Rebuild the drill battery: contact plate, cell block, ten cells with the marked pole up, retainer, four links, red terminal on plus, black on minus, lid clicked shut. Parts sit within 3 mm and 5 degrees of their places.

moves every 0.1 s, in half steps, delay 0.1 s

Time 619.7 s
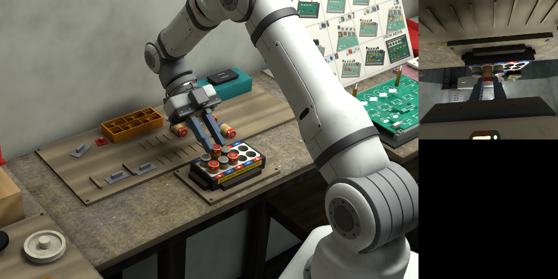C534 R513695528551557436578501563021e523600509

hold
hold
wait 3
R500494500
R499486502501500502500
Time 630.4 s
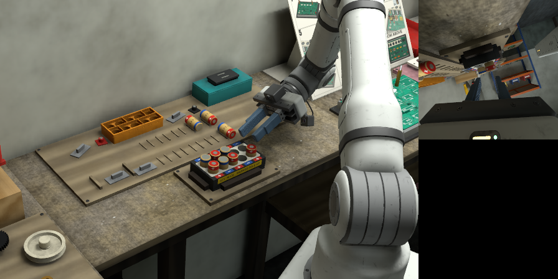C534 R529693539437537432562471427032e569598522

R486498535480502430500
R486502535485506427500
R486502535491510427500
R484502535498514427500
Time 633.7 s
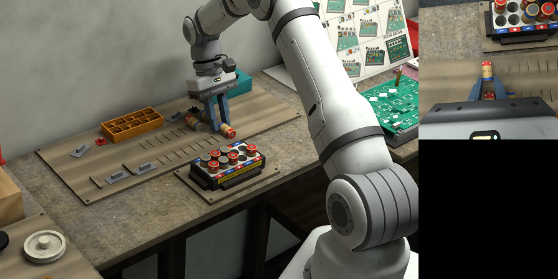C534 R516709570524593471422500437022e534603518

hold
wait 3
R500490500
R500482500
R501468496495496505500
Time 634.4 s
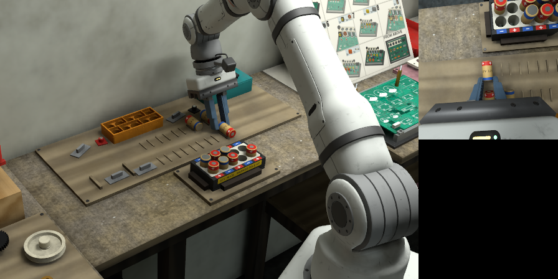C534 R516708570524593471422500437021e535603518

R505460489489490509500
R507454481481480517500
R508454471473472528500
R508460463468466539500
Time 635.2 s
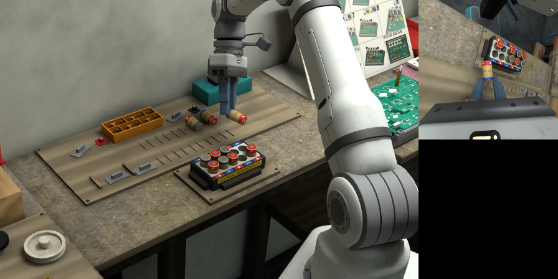C534 R519693559500584446461450423021e544595516

R511474455482468564500
R512478458487470567500
R512480458493474569500
R510482457499478570500
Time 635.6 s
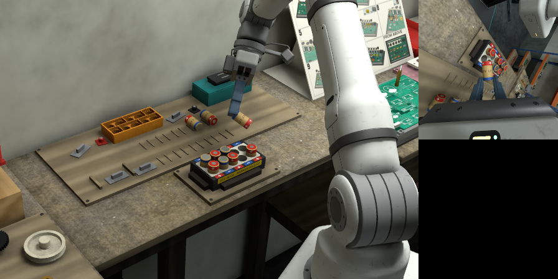C534 R521688550477572434506434425021e551592516

R510482457505480572500
R512486458511482572500
R512490458515486571500
R511492460520490568500
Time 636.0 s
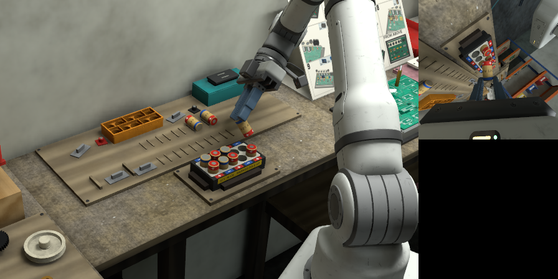C534 R523685542455559432542447426021e560588514

R509494461523494565500
R508504465524498556500
R508512471522500546500
R505522483517500530500
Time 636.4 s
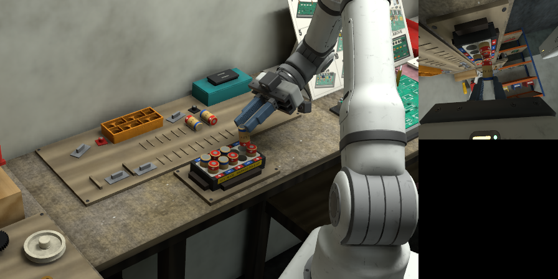C534 R525685533432541439562488423021e567587513

R503526490510500515500
R501526496
R501518498501500502500
hold
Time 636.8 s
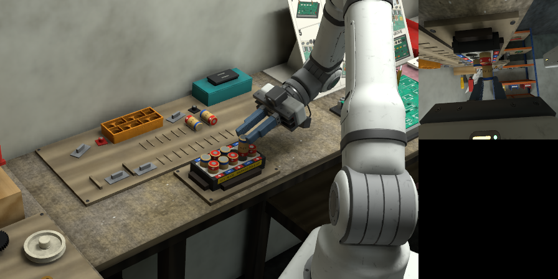C534 R526690531428538442563500422021e569589515

R500502500
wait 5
R500502500
R500504500
R500506500
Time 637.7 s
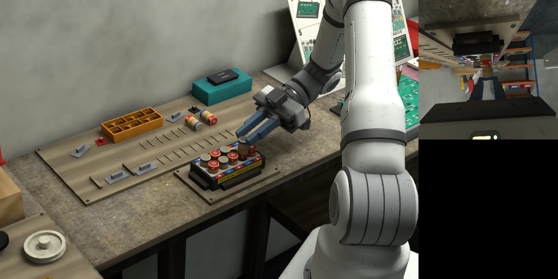C534 R526690531428537442563500422021e569590516

R500508500
R500510500
R500510500
R500510500
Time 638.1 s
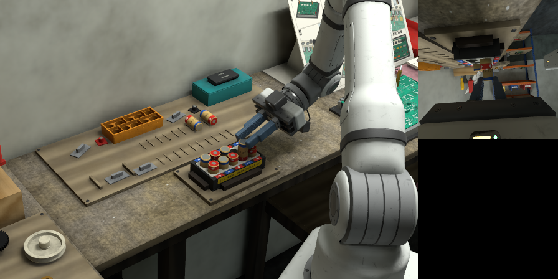C534 R526692531428537442563500422021e569591517

R500510500
R500510500
R501510498
R501510498
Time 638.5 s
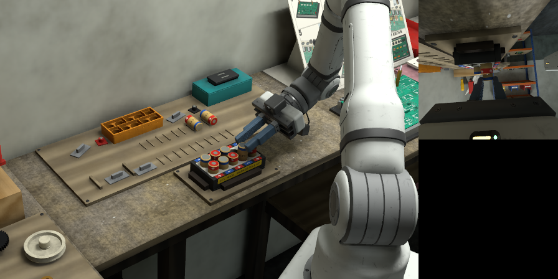C534 R526694531428537442563500422021e569593518

R500510500
R500510500
R500510500
R500508500499500502510
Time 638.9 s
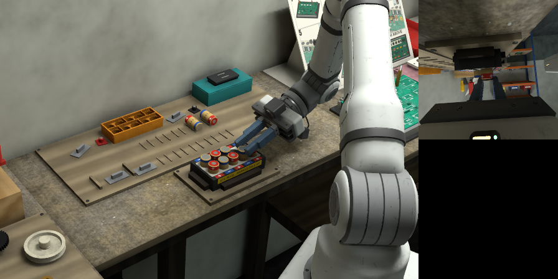C534 R526697531428537442563500422021e569594520

R500504500501500502507
hold
hold
hold
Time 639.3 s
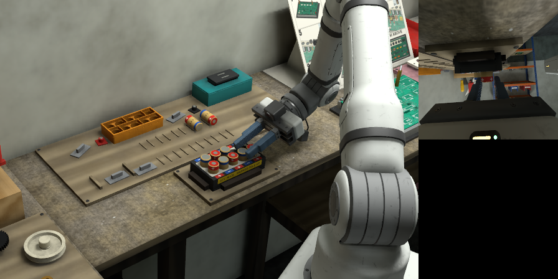C534 R526698531427537442563501422028e569595520

hold
R500500500
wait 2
R500492500
R499486502501500498500
R496478505509496496500
R493476509519492497504
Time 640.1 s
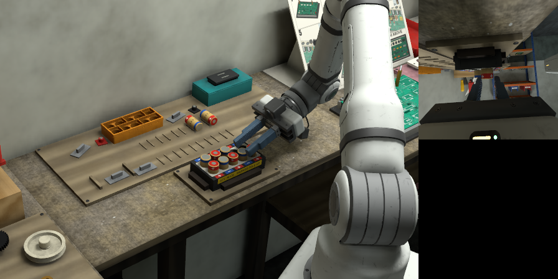C534 R526696531428538442563501422028e569594519

R489476518533486495500
R485482525544480492500
R480490534555474489500
R477498537561472488500
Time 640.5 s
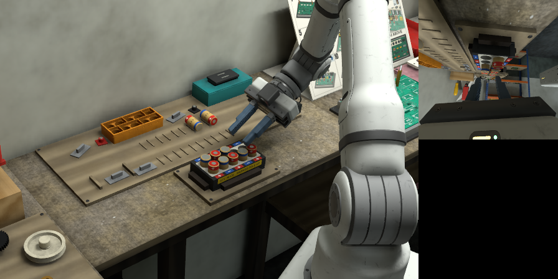C534 R523692535437556446572517433032e566586513

R476500541563468489500
R476502541563466491500
R475502543561462490500
R475504543559462490500
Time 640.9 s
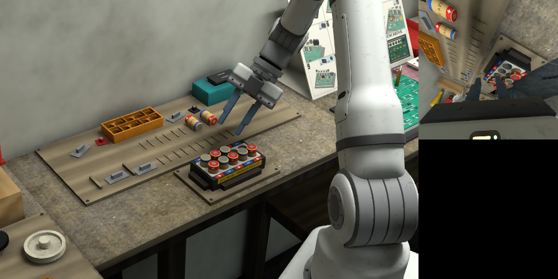C534 R518692544452580464586535464032e559578504

R473506544560460488500
R472510546558458487500
R472510548556456487500
R472514548553456488500
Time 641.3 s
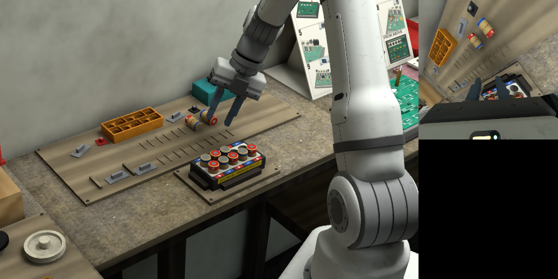C534 R513694553467594489594534507032e553574497

R472516548554454486500
R472516548552454486500
R473516544546458486500
R477514537539464488500
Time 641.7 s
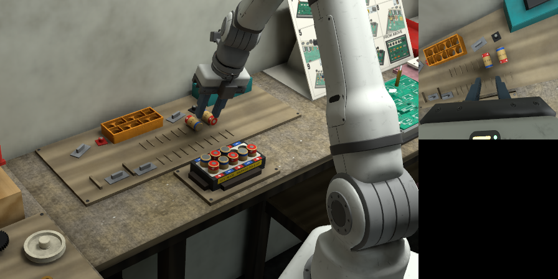C534 R507697563475596515587515547032e547574495

R482512526527474491500
R489506516518484495500
R495502509509492496500
hold
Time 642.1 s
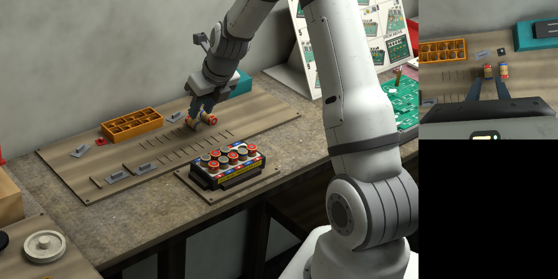C534 R503699568477593528578501562032e544576496

hold
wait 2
R500512500
R500526500501500502500
R501542498
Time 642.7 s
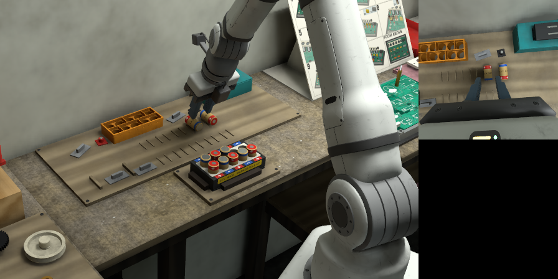C534 R503700569477593529578500563032e543576496

R501546498
R500536500
R500522500
R502508501
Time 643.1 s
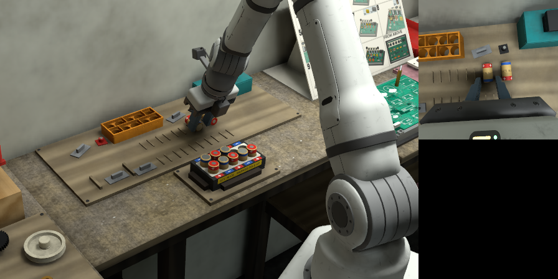C534 R503708568476593529578500563032e541580501

hold
R500500500
R500500500500500500479
hold
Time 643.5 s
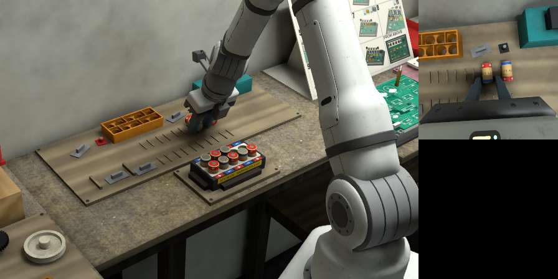C534 R503710568476593529578500563032e541581501

hold
hold
hold
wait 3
R501492498
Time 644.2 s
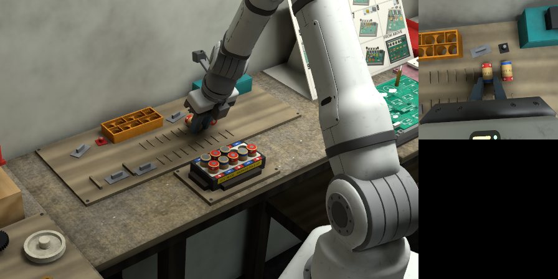C534 R503710569476593529578500563021e541581501

R501484498
R502472494494500500500
R505464489486498498500
R514456479474494495500
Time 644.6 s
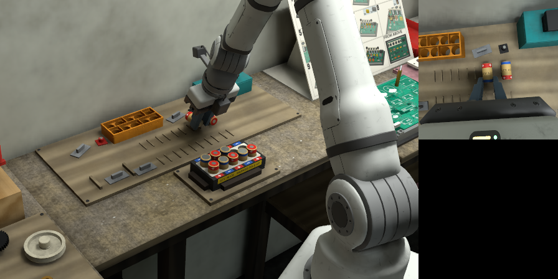C534 R504706568476593526578502563021e542579500

R526452468463494490500
R537454458451492482500
R543458450445492474500
R546464448443492467500
